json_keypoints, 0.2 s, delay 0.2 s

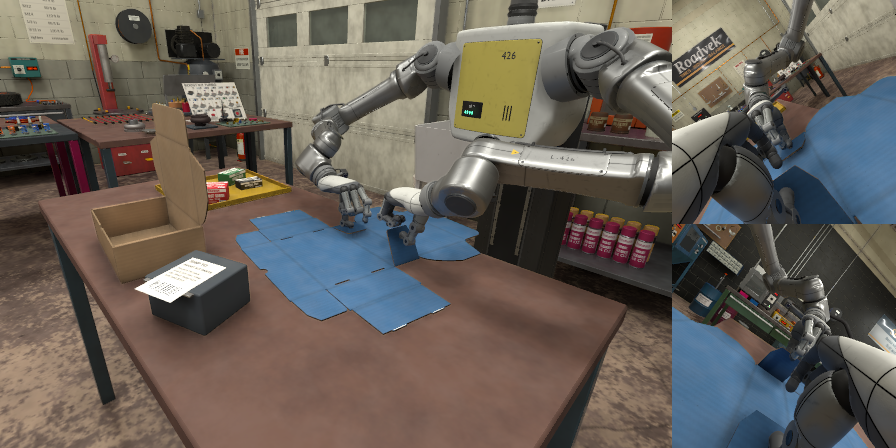R 478 -53 30, 0 54 -84, 0 84 54, 31, tips 14 17 121, 17 81 123, 6 47 80, -11 43 72. L 477 81 57, 0 -37 -93, 0 93 -37, 13, tips 17 -35 119, 17 -81 123, 6 -47 80, -11 -44 72. Base. Camera 988 642 383, -50 -78 -38, -85 53 1
{"right": {"points": [477.7, -118.2, 130.9, 478.1, -74.7, 16.2, 477.9, -32.0, 43.6], "thumb": [14.4, 17.3, 120.6], "index": [16.7, 81.4, 123.3], "middle": [6.5, 47.0, 79.9], "ring": [-10.7, 43.5, 72.0]}, "left": {"points": [476.8, 126.2, 168.1, 476.6, 96.5, 50.7, 476.5, 66.0, 63.0], "thumb": [17.4, -34.9, 118.7], "index": [16.7, -80.8, 123.2], "middle": [6.5, -47.1, 80.2], "ring": [-10.6, -43.9, 71.5]}, "base": [0.0, 0.0, 0.000]}

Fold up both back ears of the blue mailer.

{"right": {"points": [478.0, -112.8, 143.7, 477.5, -77.2, 25.7, 477.2, -28.7, 53.6], "thumb": [13.3, 12.6, 126.4], "index": [16.3, 81.1, 123.6], "middle": [6.5, 46.6, 80.4], "ring": [-10.7, 44.2, 71.4]}, "left": {"points": [475.7, 126.0, 137.0, 476.2, 78.1, 25.2, 476.4, 44.9, 46.3], "thumb": [15.4, -26.7, 122.7], "middle": [6.5, -47.2, 80.3], "ring": [-10.6, -43.9, 71.6]}, "base": [0.1, 0.0, 0.001]}
